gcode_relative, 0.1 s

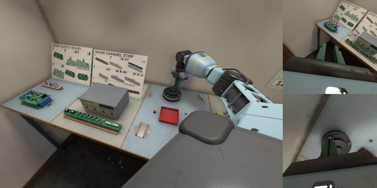R 479 -662 79, -1 -1 -100, -98 19 1, 4. L 551 350 263, 85 -34 -41, -37 -93 0, 25. Base. Head -40 40. Camera 153 -55 534, 59 -49 -64, -64 -76 0

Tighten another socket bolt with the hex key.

T1 G91 G1 X-0.2 Y-0.7 Z0.0 A-0.3 B-0.3 C-10.2 S0.3
